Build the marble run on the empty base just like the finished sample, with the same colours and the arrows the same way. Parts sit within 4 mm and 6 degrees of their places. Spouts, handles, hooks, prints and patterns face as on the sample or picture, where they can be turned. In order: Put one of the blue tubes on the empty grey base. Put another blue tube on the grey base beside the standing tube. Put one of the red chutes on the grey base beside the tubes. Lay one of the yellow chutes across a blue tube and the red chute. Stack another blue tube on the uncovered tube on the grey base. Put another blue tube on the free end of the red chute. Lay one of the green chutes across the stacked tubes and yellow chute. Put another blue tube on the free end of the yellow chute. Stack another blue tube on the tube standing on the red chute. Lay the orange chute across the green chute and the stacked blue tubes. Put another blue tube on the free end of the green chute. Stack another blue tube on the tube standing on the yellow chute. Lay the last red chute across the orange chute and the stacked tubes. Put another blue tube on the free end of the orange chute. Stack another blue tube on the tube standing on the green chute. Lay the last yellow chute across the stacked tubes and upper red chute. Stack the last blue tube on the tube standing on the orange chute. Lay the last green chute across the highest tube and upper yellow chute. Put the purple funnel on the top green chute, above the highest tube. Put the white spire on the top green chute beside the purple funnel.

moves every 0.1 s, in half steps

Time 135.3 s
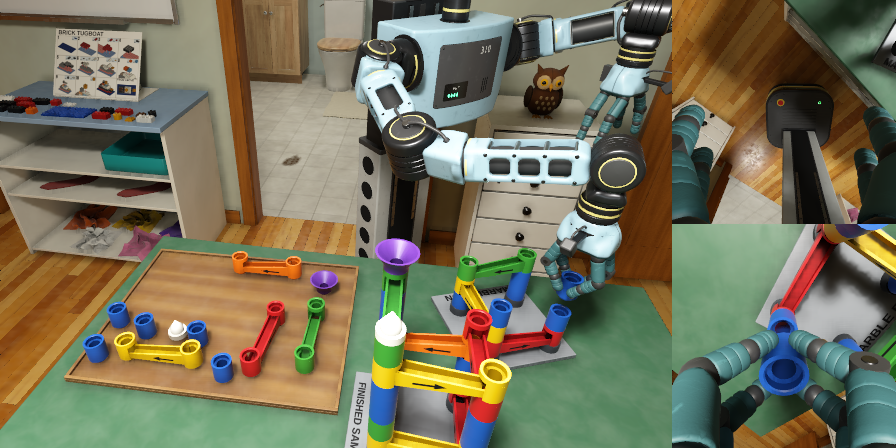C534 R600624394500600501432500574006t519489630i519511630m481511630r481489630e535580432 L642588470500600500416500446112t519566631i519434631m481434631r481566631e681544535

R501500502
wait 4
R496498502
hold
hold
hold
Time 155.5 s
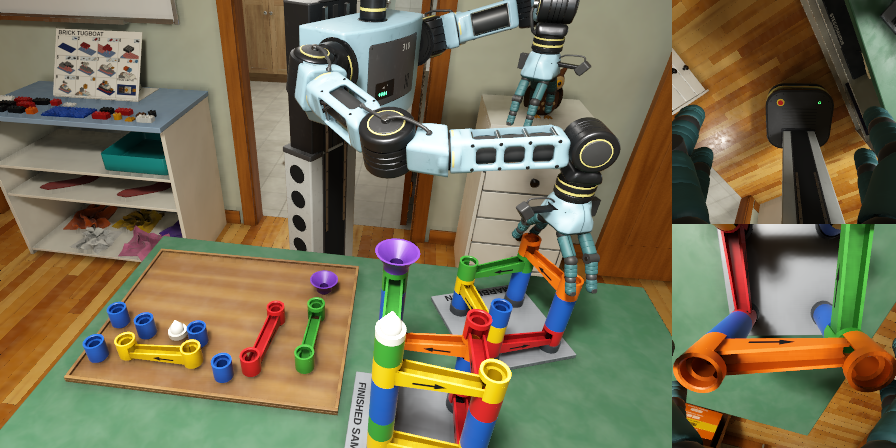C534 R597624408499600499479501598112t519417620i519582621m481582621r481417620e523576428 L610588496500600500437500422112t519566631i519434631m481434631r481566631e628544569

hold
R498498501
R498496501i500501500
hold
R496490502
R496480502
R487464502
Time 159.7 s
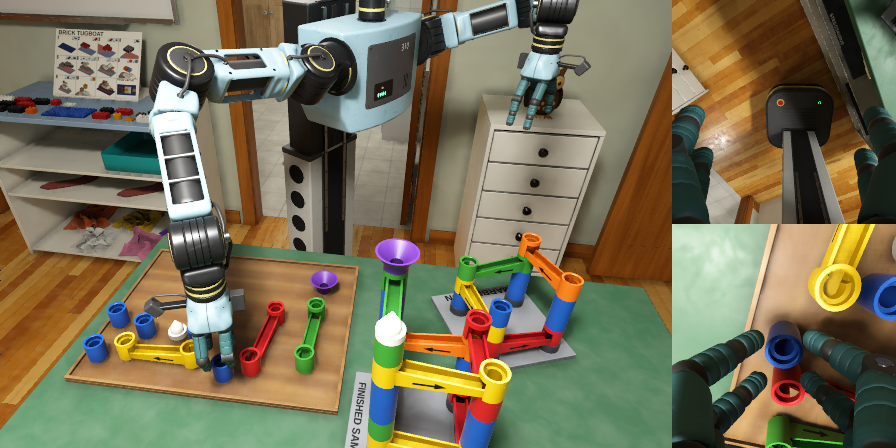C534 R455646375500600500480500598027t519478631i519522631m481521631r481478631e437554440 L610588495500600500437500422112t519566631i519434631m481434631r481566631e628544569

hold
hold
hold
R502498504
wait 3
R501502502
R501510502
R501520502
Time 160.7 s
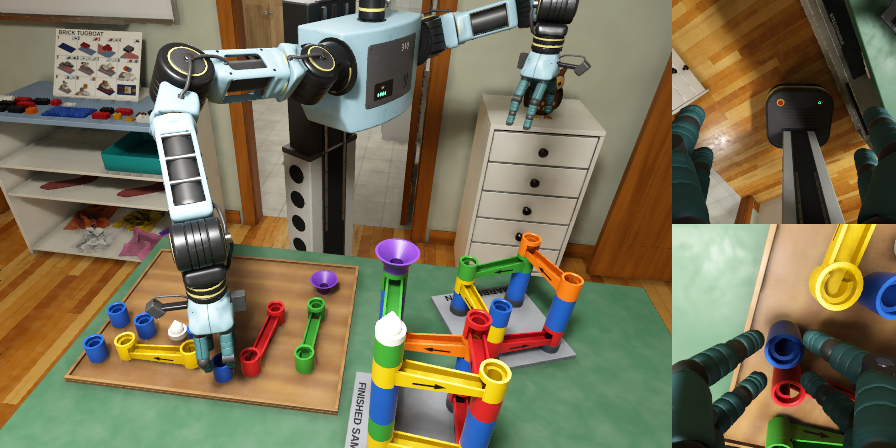C534 R455647375500600500480500598027t519478631i519522631m481521631r481478631e438555440 L610588495500600500437500422112t519566631i519434631m481434631r481566631e628544569

R500530504
R499534503
R499532503t500506500i500494500m500494500r500506500
R499524503t500503500i500498500m500498500r500502500
R499516503t500505498i500491497m500491497r500508497
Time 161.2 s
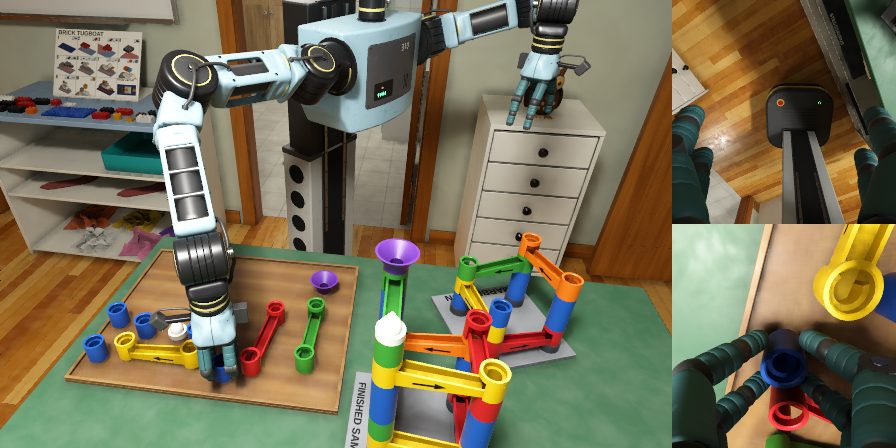C534 R455654375500600500480500598021t519482631i519519631m481518631r481481631e439557438 L610588495500600500437500422112t519566631i519434631m481434631r481566631e628544569

R499508503t500505500i500495500m500495500r500505500
hold
Ri500502501m500498501r500497501
Rt500504500m500496500
Rt500503499i500494498m500494498r500506498
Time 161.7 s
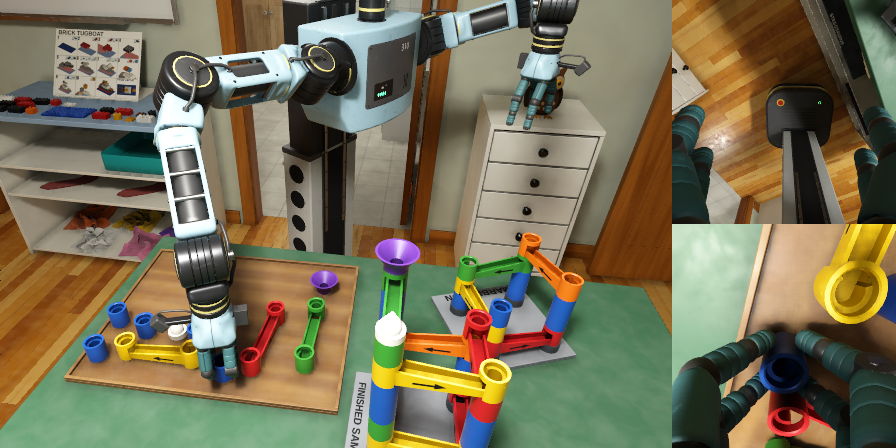C534 R455654375500600500480500598013t519487631i519516631m481513631r481483631e439557438 L610588495500600500437500422112t519566631i519434631m481434631r481566631e628544569

Rt500507497i500485495m500487495r500515495
Rt500511494i500480491m500483491r500521491
Ri500483493r500517493
R501492502
R499482503t499508496i500484493m500486493
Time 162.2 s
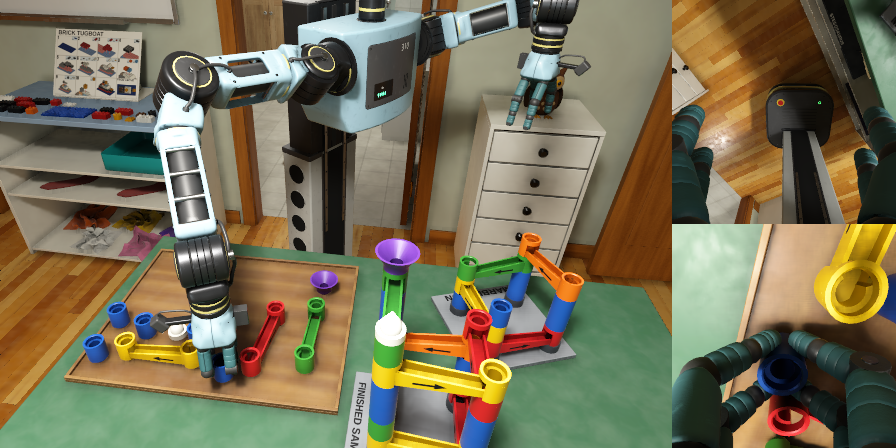C534 R455654375500600500480500598004t520491629i519511630m481507628r481490629e439557438 L610588495500600500437500422112t519566631i519434631m481434631r481566631e628544569

R499462503t499508497i500484493m500487494r500515494
R500438504e482484523
R513418509
R538406517
R568414528500502500500
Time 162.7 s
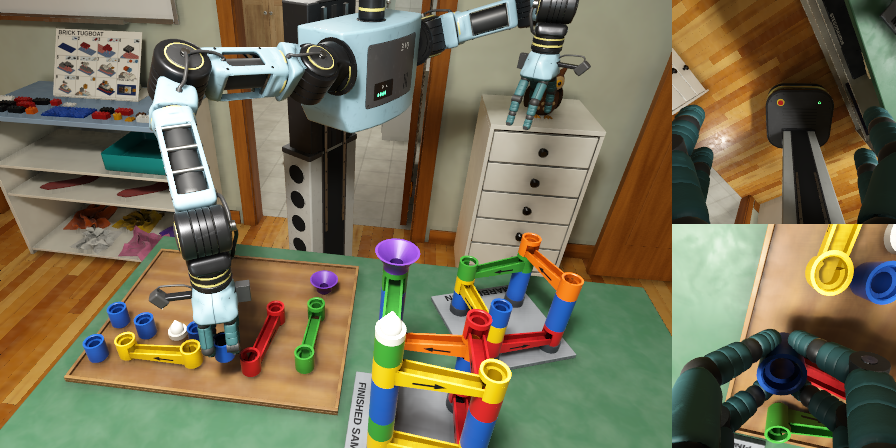C534 R458641376500600499480501598004t520491629i519511630m481507629r481490630e436554442 L610588495500600500437500422112t519566631i519434631m481434631r481566631e628544569

R596432538
R617452548502504499500
R627464552
R633470553501504497500
R633472553
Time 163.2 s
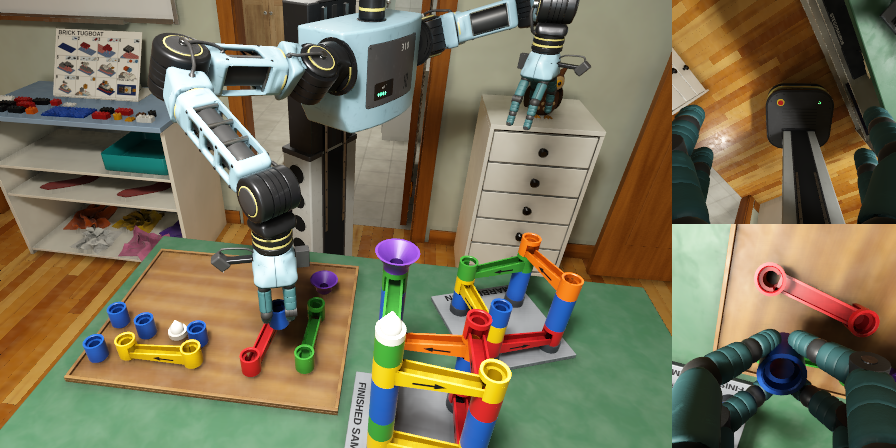C534 R482632385500600499483500598004t520491629i519511630m481507629r481490630e436551443 L610588495500600500437500422112t519566631i519434631m481434631r481566631e628544569

R633472553
R633472553500502500500
R633472553
R633472553502504499500
R633470553501504497500
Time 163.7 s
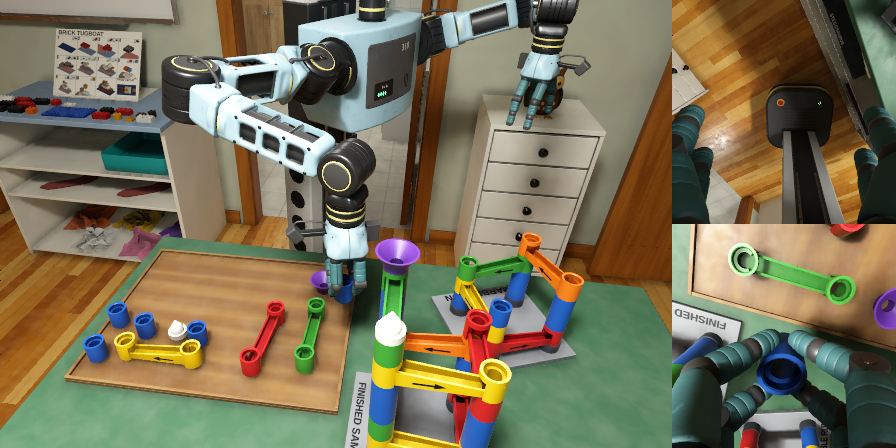C534 R508626395499600500484500599004t520491629i519511630m481507629r481490630e442557435 L610588495500600500437500422112t519566631i519434631m481434631r481566631e628544569

R633470553
R633470553499504498500
R633472553
R632472552e604562449
R627472552500502500500
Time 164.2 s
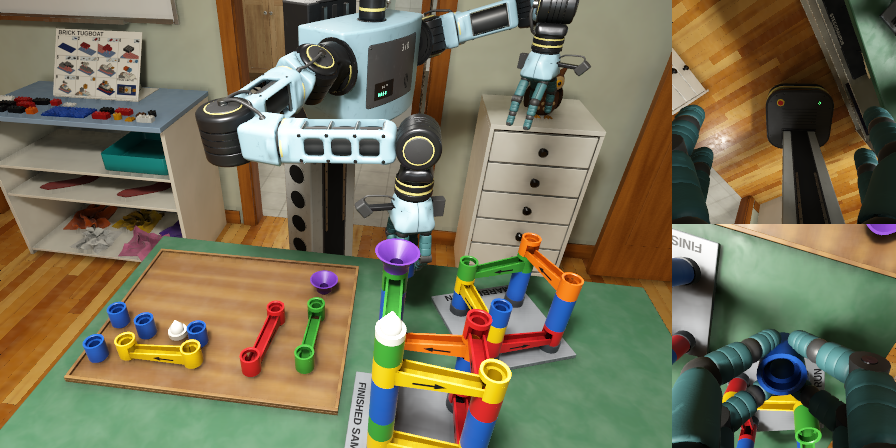C534 R535621405500600500487500599004t520491629i519511630m481507629r481490630e458570424 L610588495500600500437500422112t519566631i519434631m481434631r481566631e628544569

R621472548500502500500
R611474546
R600478541499502498500
R586482537499502498500
R572484531
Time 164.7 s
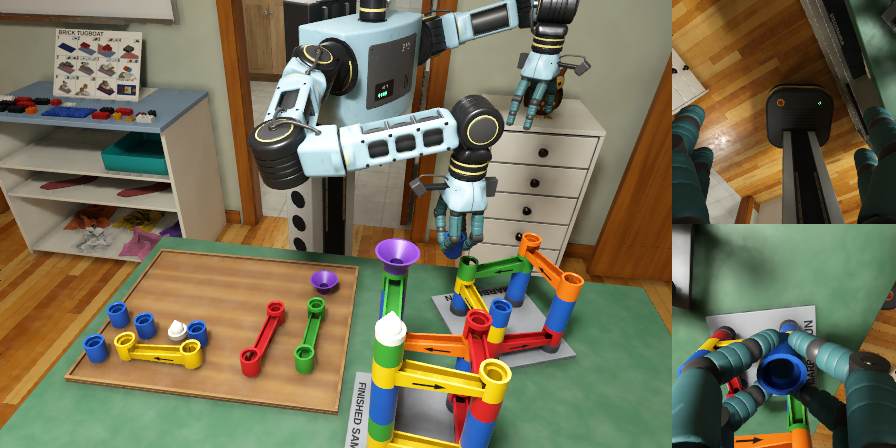C534 R556617413500600500488500599004t520491629i519511630m481507629r481490630e480577419 L610588495500600500437500422112t519566631i519434631m481434631r481566631e628544569

R557488525
R544490520501502497500
R532492515
R521494510
R510496506
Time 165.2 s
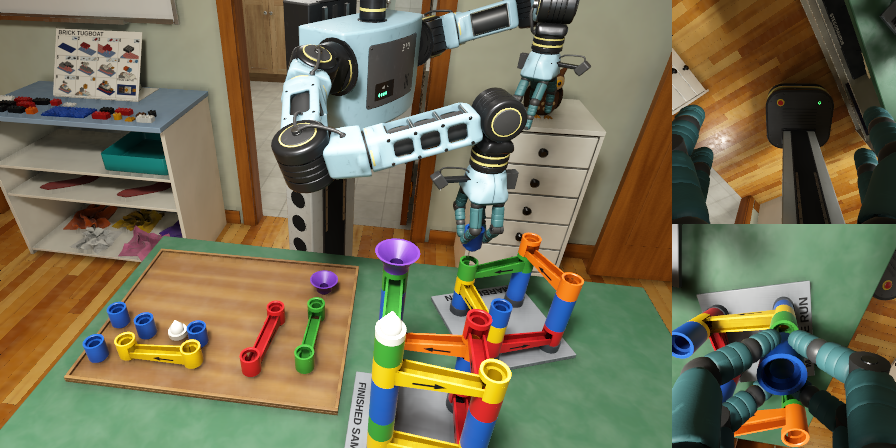C534 R564615416500600500489500599004t520491629i519511630m481507629r481490630e489578418 L610588495500600500437500422112t519566631i519434631m481434631r481566631e628544569

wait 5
R498500501
hold
hold
R499504503498500501500
R499510503
R499522503
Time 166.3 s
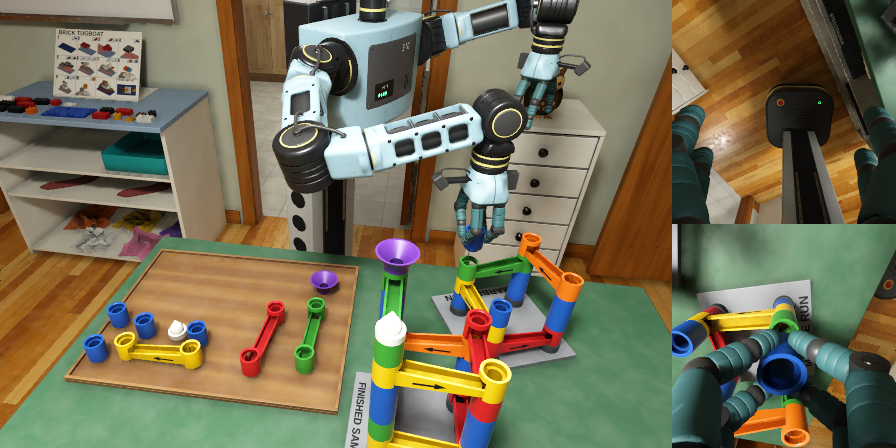C534 R564616416501600500489501599004t520491629i519511630m481507629r481490630e490579418 L610588495500600500437500422112t519566631i519434631m481434631r481566631e628544569

R499530503501500502500
R497534504
R497532504
R499526503
R498520501
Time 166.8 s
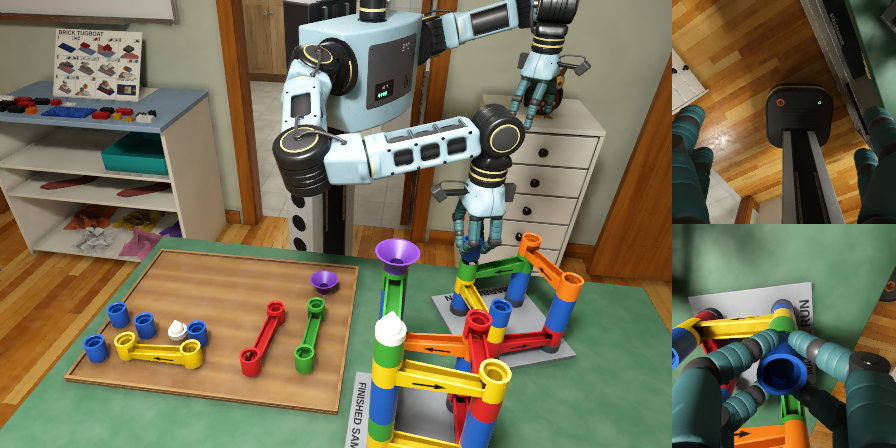C534 R564622417500600500489500599004t520491629i519511630m481507629r481490630e489581419 L610588495500600500437500422112t519566631i519434631m481434631r481566631e628544569

R498518501
R499516503
R499516503
R498520501
R498522501
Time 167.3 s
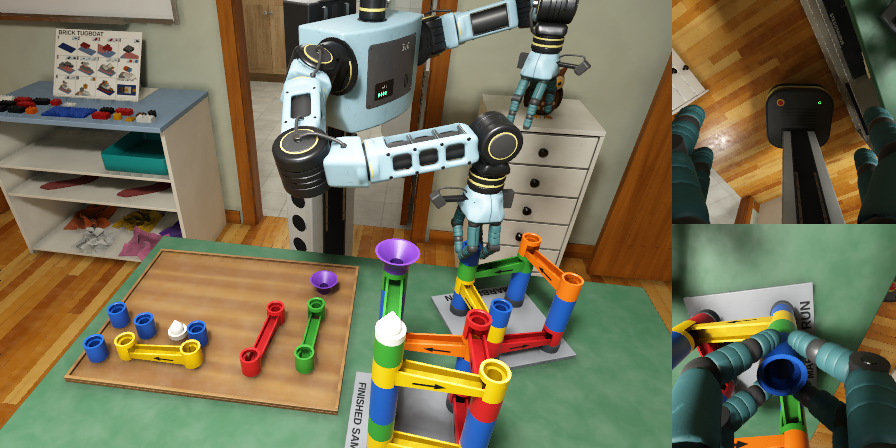C534 R564625417500600500489500599003t520491629i519510630m481507629r481490630e489582419 L610588496500600500437500422112t519566631i519434631m481434631r481566631e628544569

R498520501
R498520501
hold
R498512501
R498506501
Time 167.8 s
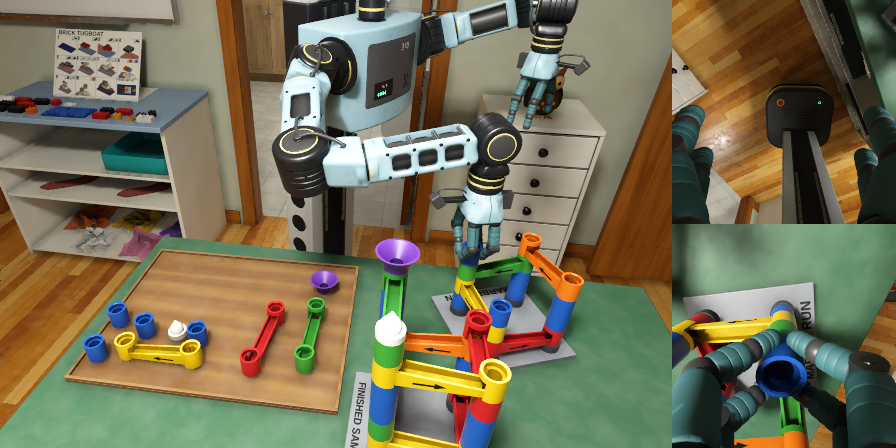C534 R564625417500600500489500599003t520491629i519510629m481506628r481490629e489582419 L610588496500600500437500422112t519566631i519434631m481434631r481566631e628544569

R498504501
R498506501500500500500
hold
R498506501
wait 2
R498504501t499506497i500487494m500490495r500512494
Rt499497500i500498498m500501499r500501498
R498502501t499487502i500511501m500514502r500489501
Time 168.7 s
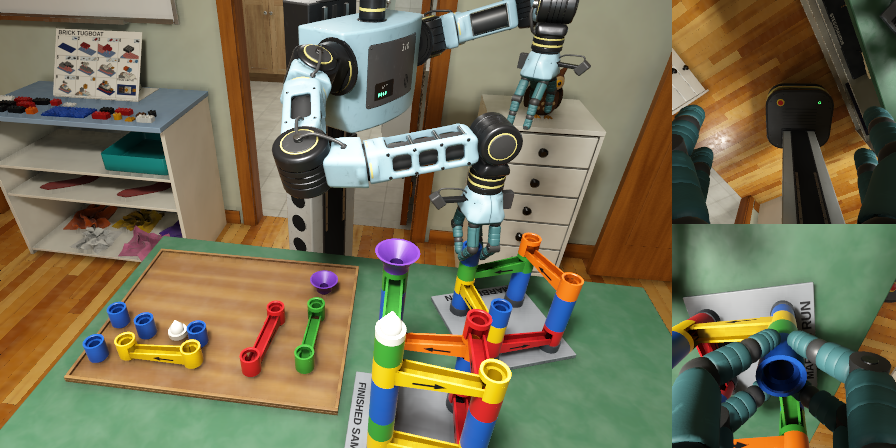C534 R564625417500600500489500599005t520489629i519511629m481507628r481489629e489582419 L610588496500600500437500422112t519566631i519434631m481434631r481566631e628544569

Rt499484503i500515502m500519503r500485502
R498500501t499484502i500517502m500520503r500483502
R498494501t499491501r500487502
R497482504t499498500i500505501m500505501r500495501
R496470502i500501500m500501500r500499500
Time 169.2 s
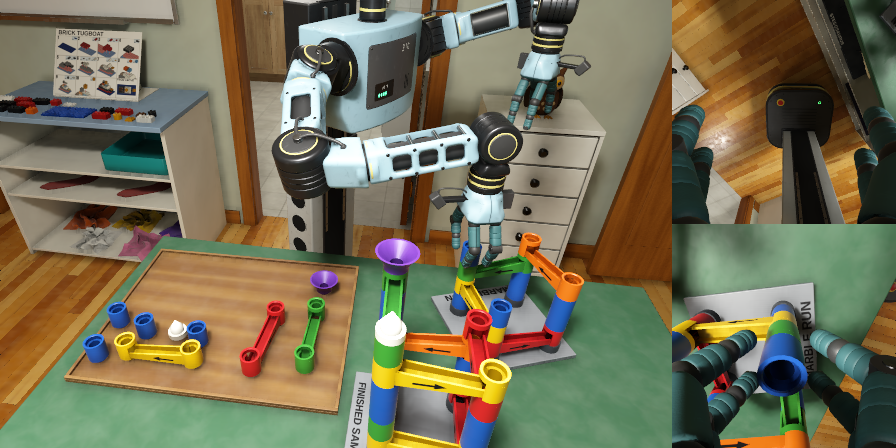C534 R564624417500600500489500599038t519473631i519527631m481527631r481472632e489582419 L610588495500600500437500422112t519566631i519434631m481434631r481566631e628544569

R489450501i500499500m500499500r500502500
R477438498t500505500i500495500m500495500r500506500
R442444492t500507498i500489497m500489497r500512497
R404464484t500504500i500496500m500496500r500504500
R375488479t500509497i500487496m500486496r500514495
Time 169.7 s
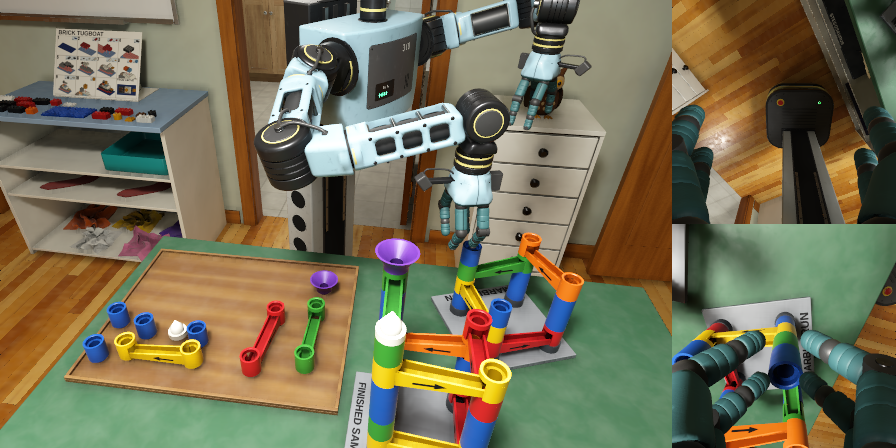C534 R555615415500600499489501599025t518479630i519520630m481520630r481481630e482578418 L610588496500600500437500422112t519566631i519434631m481434631r481566631e628544569

R362506476t500499501i500502501m500502501r500498501
R358518476
R358524476
R358526476r500496501
R358524478499502503500
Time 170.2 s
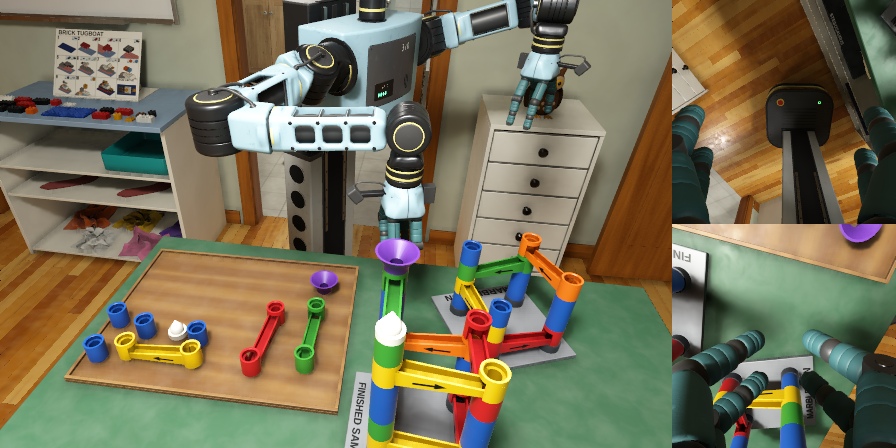C534 R527619409501600500489501599027t518478631i519521631m481521631r481479631e454567426 L610588495500600500437500422112t519566631i519434631m481434631r481566631e628544569

R358524478
R358524478
R358524476
R358524476e441438582
R358524476e453452576
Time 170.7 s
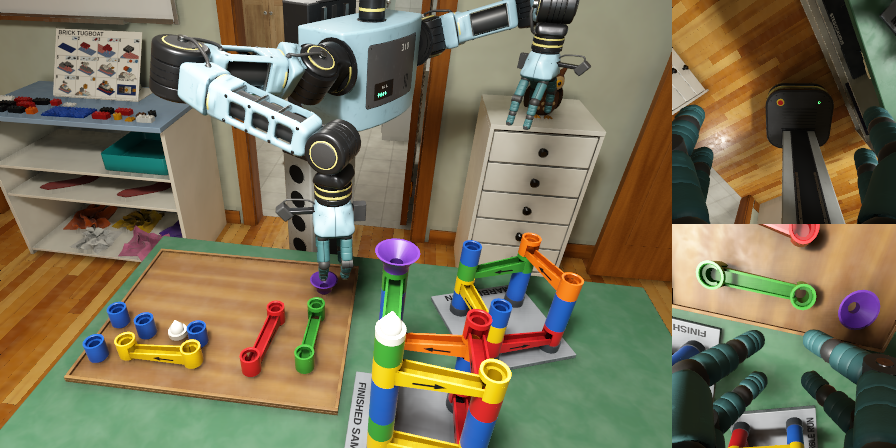C534 R498624404500600499490501599027t518478631i519522631m481522631r481478631e437551442 L610588495500600500437500422112t519566631i519434631m481434631r481566631e628544569

R359524475
R358524476
R358524478
R358524476
R360524477
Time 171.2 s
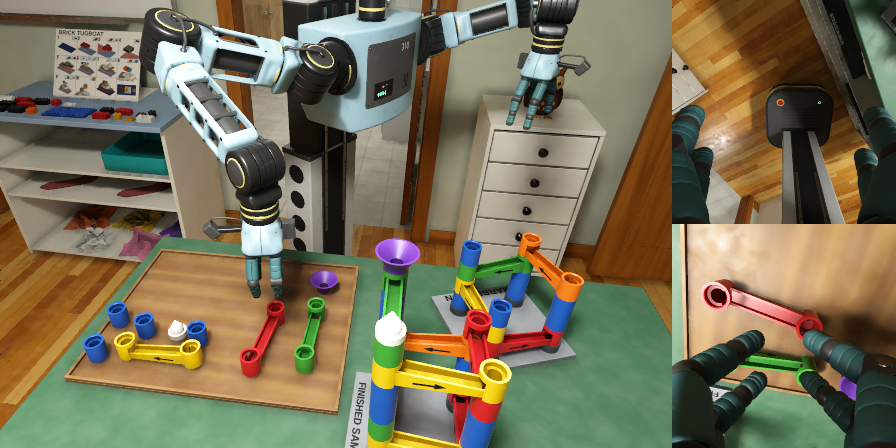C534 R470630399500600500490500599027t518478631i519522631m481522631r481478631e430544456 L610588495500600500437500422112t519566631i519434631m481434631r481566631e628544569

R359524475e486500530
R358524478e487508522
R358524476e488516515
R358524478e490520507
R359524475
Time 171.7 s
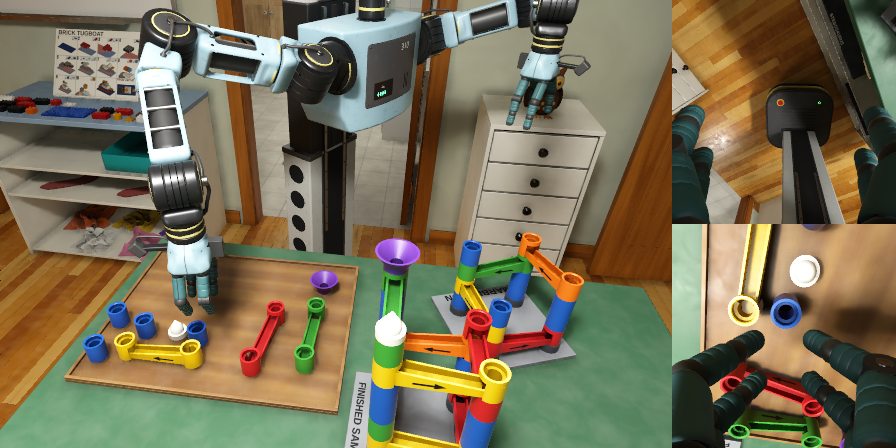C534 R441635393500600500490500599027t518478631i519522631m481522631r481478631e427545460 L610588495500600500437500422112t519566631i519434631m481434631r481566631e628544569

R360524477499502503500
R362524476
R367524478
R376522478
R388520479
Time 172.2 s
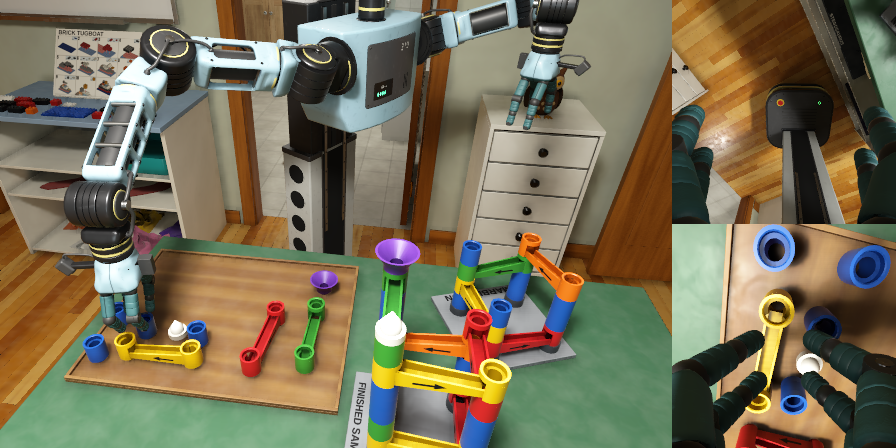C534 R415640388500600500491500600027t518478631i519522631m481522631r481478631e427551457 L610588495500600500437500422112t519566631i519434631m481434631r481566631e628544569

R401518483
R416518485
R433518487
R447518489
R463516494
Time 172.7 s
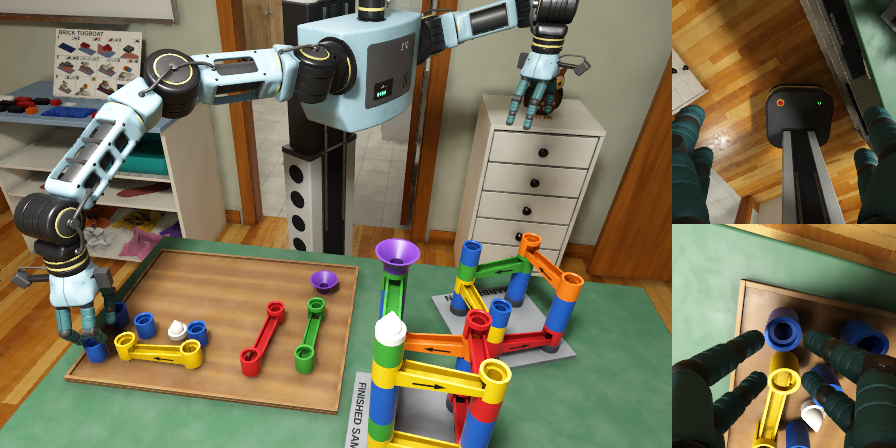C534 R399644385500600500491500600027t518478631i519522631m481522631r481478631e429559450 L610588495500600500437500422112t519566631i519434631m481434631r481566631e628544569

R476512497
R487506497
hold
R500500500500500500500
hold
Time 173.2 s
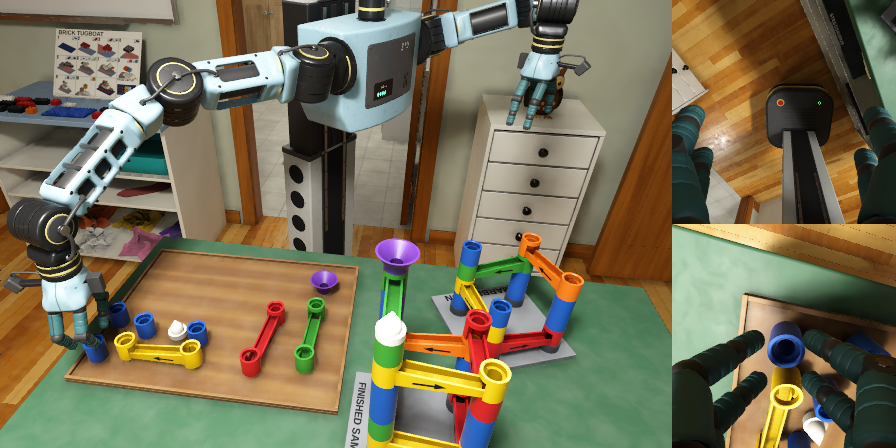C534 R397646385500600500491500600027t518478631i519522631m481522631r481478631e431562448 L610588495500600500437500422112t519566631i519434631m481434631r481566631e628544569

hold
hold
R500504504
R503510505
R503522505
R503532505
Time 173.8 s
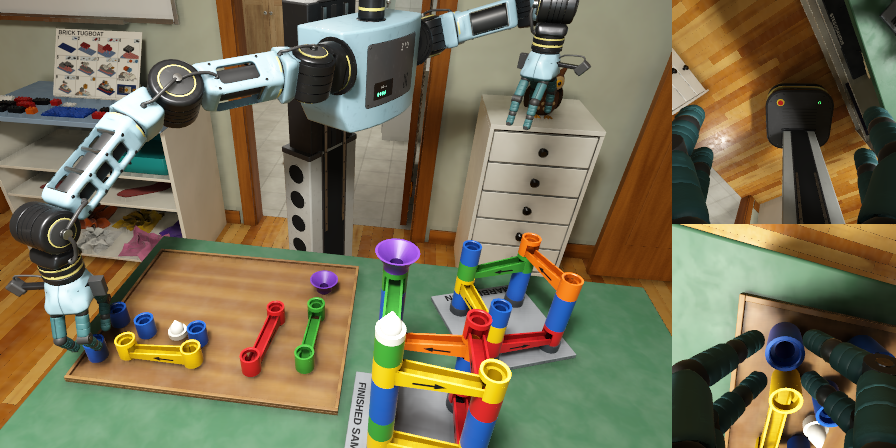C534 R397648385500600500491500600027t518478631i519522631m481522631r481478631e431563447 L610588495500600500437500422112t519566631i519434631m481434631r481566631e628544569

R501536506e505526493
R502534504t500506500i500495500m500494500r500506500
R501526502t500503500i500498500m500498500r500502500
R501518502t500506498i500492498m500492498r500509498
Rt500506500i500496500m500495500r500505500
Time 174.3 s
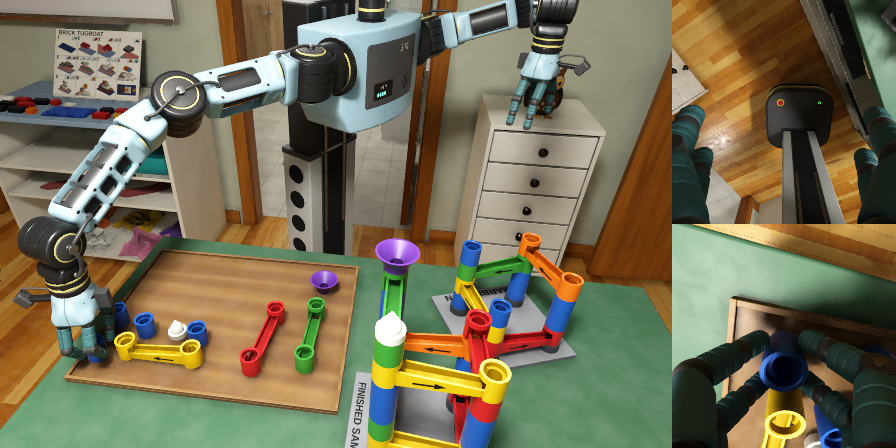C534 R397654385500600500491500600018t518483630i519517630m481517630r481484630e432567446 L610588495500600500437500422112t519566631i519434631m481434631r481566631e628544569

Rt500505500
Ri500498501m500497501r500503501
Ri500497500m500496500r500504500
Rt500499500i500496500m500501500
Rt500501500i500499500m500499500r500502500
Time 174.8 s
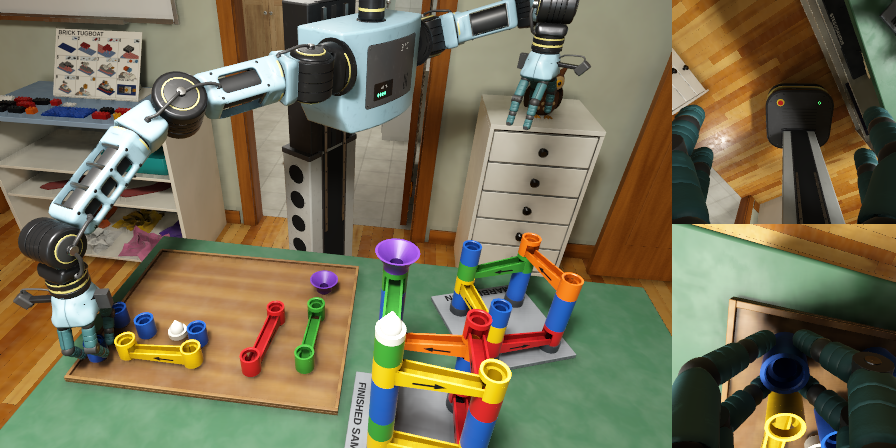C534 R397654385500600500491500600012t518486631i519514631m481514631r481487631e432567446 L610588495500600500437500422112t519566631i519434631m481434631r481566631e628544569

Rt500506498i500493498m500491497r500508497
Rt500511495i500486494m500483493r500515493
Rt500513494i500482491m500480490r500519490
Rm500482491r500518491
R502498504t500510496
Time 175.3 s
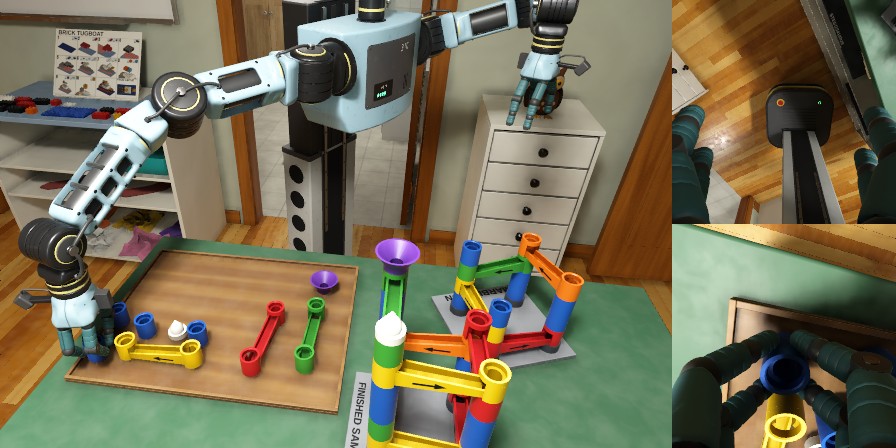C534 R397655385500600500491500600007t519489630i519512630m481511630r481489630e432567446 L610588495500600500437500422112t519566631i519434631m481434631r481566631e628544569

hold
hold
Ri500484493
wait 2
R500486504499500498500
R502472504
R503450505
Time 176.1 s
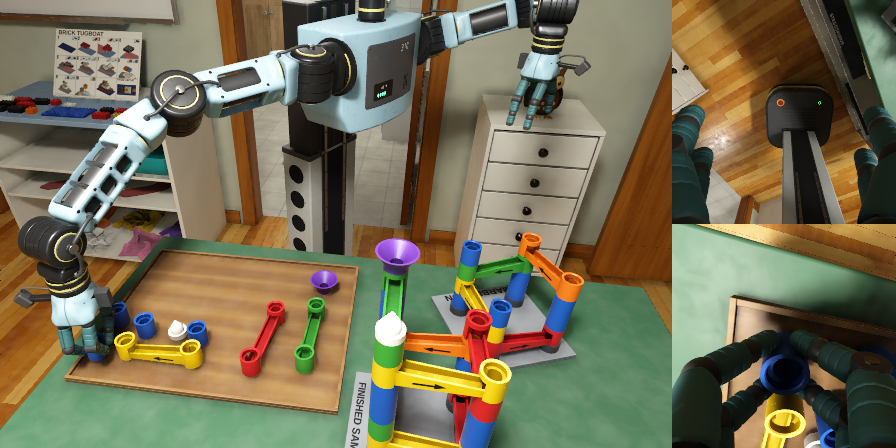C534 R397653385500600500491500600006t519490630i519512630m481511630r481489630e432566447 L610588495500600500437500422112t519566631i519434631m481434631r481566631e628544569

R510430506
R531414513
R560408516500502500500
R592422522e478430558
R617442526
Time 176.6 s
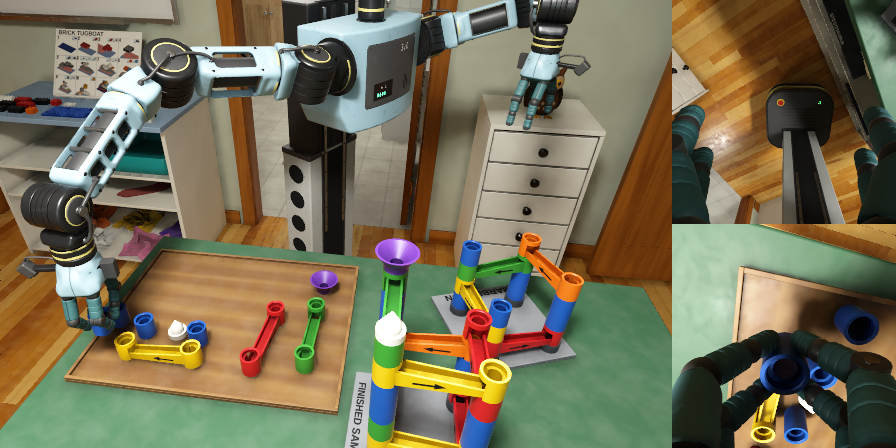C534 R405638387500600500491500600006t519490630i519512630m481511630r481489630e428554455 L610588495500600500437500422112t519566631i519434631m481434631r481566631e628544569

R631462527
R638474528
R642480526501502497500
R643480526
R642482524501504497500e507478501
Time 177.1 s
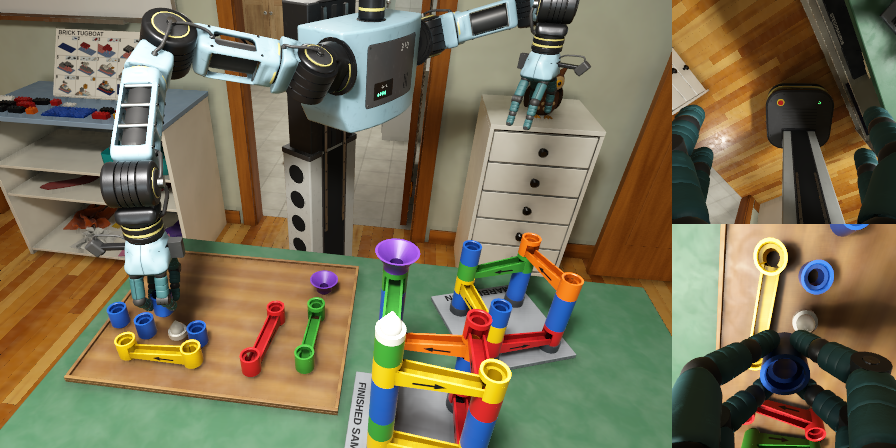C534 R432632392499600499492501600006t519490630i519512630m481511630r481489630e427544461 L610588495500600500437500422112t519566631i519434631m481434631r481566631e628544569

R644482523
R643482521
R644480518501502497500
R643482517
R643482512501502497500
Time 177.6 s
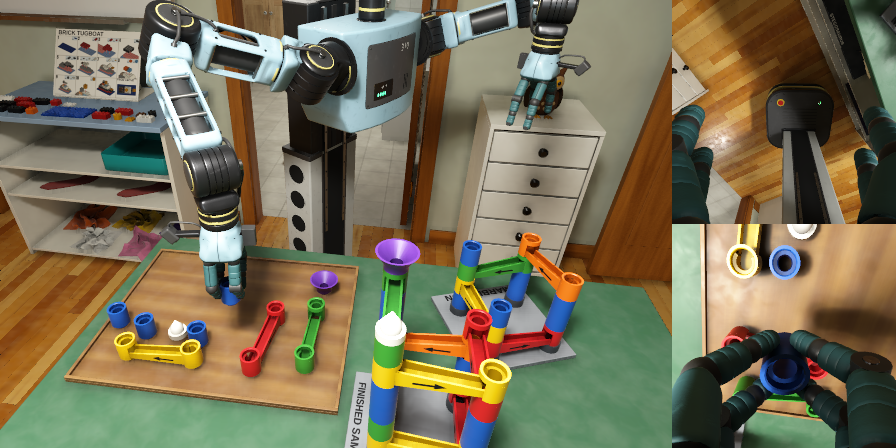C534 R460629395499600499494501600006t519490630i519512630m481511630r481489630e430541458 L610588495500600500437500422112t519566631i519434631m481434631r481566631e628544569

R644482509501502497500e520522447
R643480508e524534438
R642480506501502497500
R641480504i501483492m501483492r501517492
R640480502499502498500
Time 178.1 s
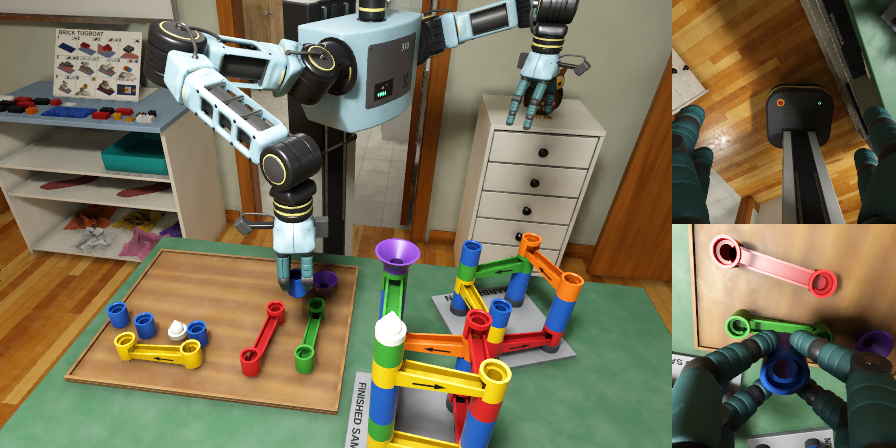C534 R489625396500600500495500600006t519490630i519512630m481511630r481489630e435547446 L610588495500600500437500422112t519566631i519434631m481434631r481566631e628544569

R641480500499502498500
R640480498499504498500
R641480495
R642480492
R641480491499502498500
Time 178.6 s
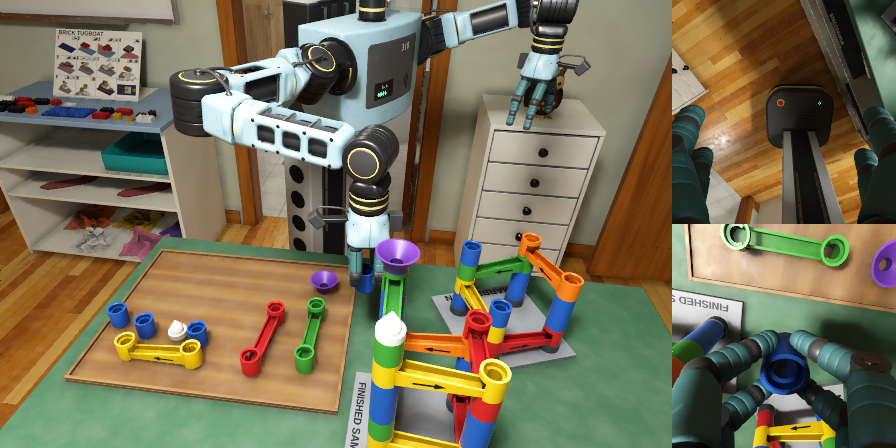C534 R517621395500600500497500600006t519490630i519512630m481511630r481489630e449563429 L610588495500600500437500422112t519566631i519434631m481434631r481566631e628544569

R640480489499502498500
R640480489e636574450
R638480488499502498500e642556461
R634480485t499509496i501483492m501483492r501517492e640532471
R622482485497502499500i501483492m501483492r501517492e632520482
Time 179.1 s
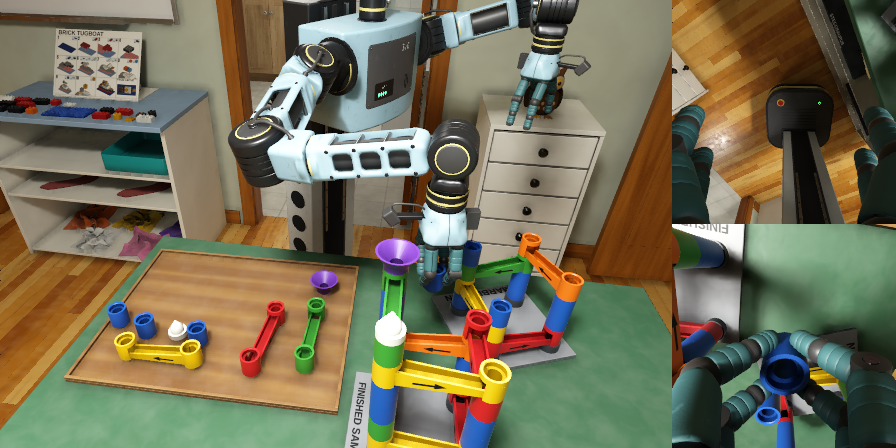C534 R545618392500600501498499600006t519490630i519512630m481511630r481489630e475578419 L610588495500600500437500422112t519566631i519434631m481434631r481566631e628544569

R612482486i501483492m501483492r501517492
R596486487i501483492m501483492r501517492
R583488487i501483492m501483492r501517492
R568490488497500499500i501483492m501483492r501517492
R555490490i501483492m501482492r501517492
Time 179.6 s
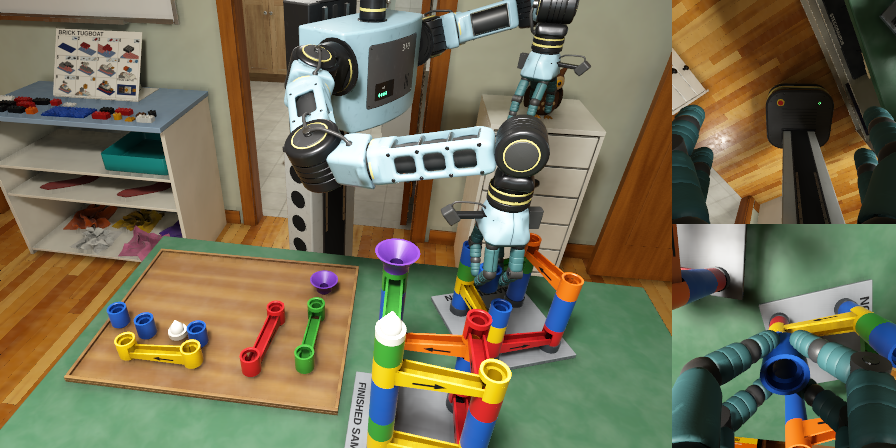C534 R565615388500600501499499600006t519490630i519512630m481511630r481489630e496578419 L610588495500600500437500422112t519566631i519434631m481434631r481566631e628544569

R541492492i501483492m501482492r501517492
R527494495i501483492m501483492r501517492
R514496497i501483492m501482492r501517492
Ri501483492m501482492r501517492
Ri501483492m501482492r501517492
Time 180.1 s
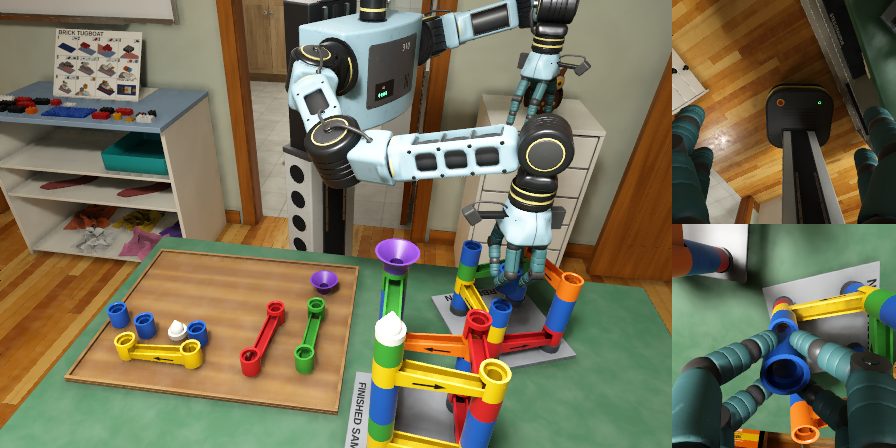C534 R571615387500600500499500600006t519490630i519512630m481511630r481489630e503577420 L610588495500600500437500422112t519566631i519434631m481434631r481566631e628544569

Ri501483492m501482492r501517492
R499498503i502483492m502482491r502517492
Ri502483492m502482491r502517492
R499502503i502483492m502482491r502517492
R499508503i502483492m502482491r502517492
R499516503i502483492m502482491r502517492
R498526501t499509497i502483492m502482491r502517492
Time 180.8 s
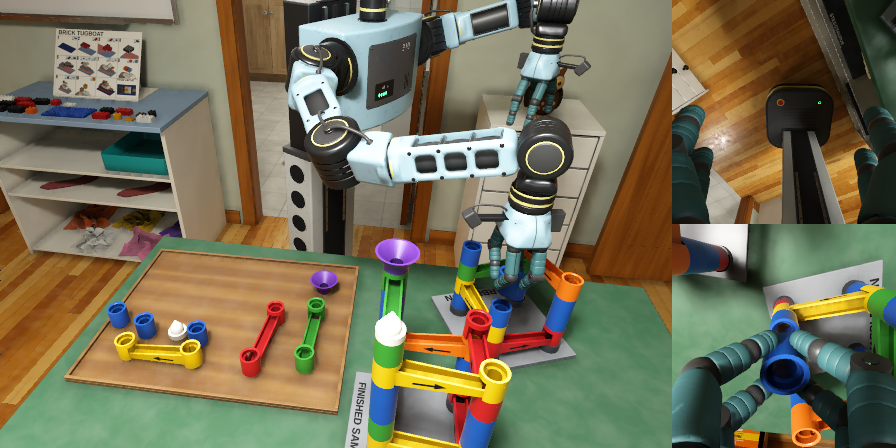C534 R571616387501600500499500600006t519490630i519512630m481511630r481489630e503577420 L610588495500600500437500422112t519566631i519434631m481434631r481566631e628544569

R498532501i502483492m502482491r502517492
R498534501i502483492m502482491r502517492
R499530503i502484492m502483491r502517492
R497524504i502484492m502483492r502517492
R497520504i502484492m502483492r502517492
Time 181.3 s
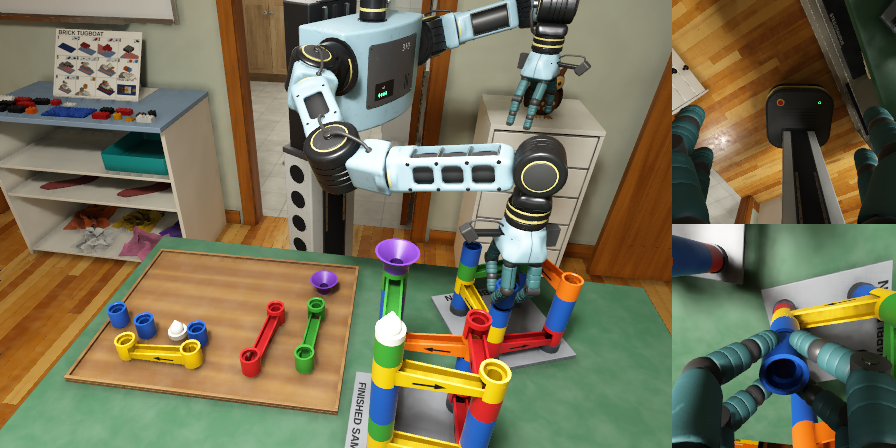C534 R571623387500600500499500600006t519489630i519512630m481511630r481489630e502580420 L610588495500600500437500422112t519566631i519434631m481434631r481566631e628544569

R499516503i502484492m502483492r502517492
R499516503i502484492m502483492r502517492
R499518503501500502500i502484493m502483492r502517492
R501522502t499510496i502484493m502483492r502517492
R501522502i502484493m502483492r502517492
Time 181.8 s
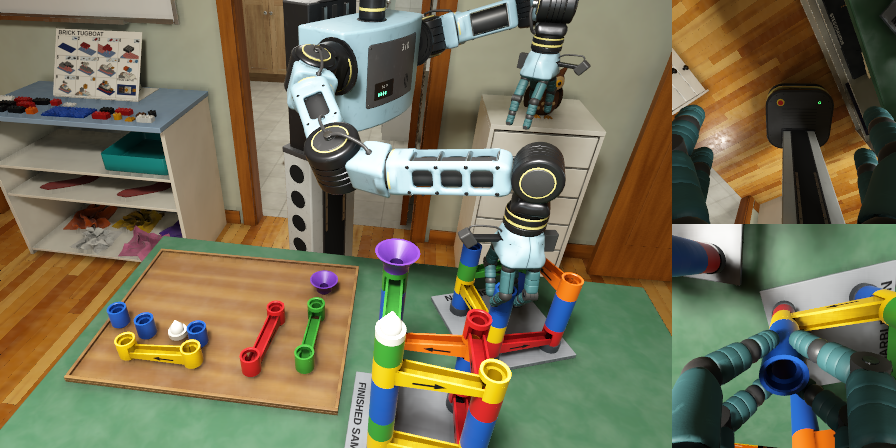C534 R571625387500600500499500600006t519489630i519512630m481511630r481489630e502580420 L610588496500600500437500422112t519566631i519434631m481434631r481566631e628544569

R501520502i502484493m502483492r502517492
Rt499509496i502484493m502483492r502517492
R500516500t500510495
R498508501
R498504501
hold
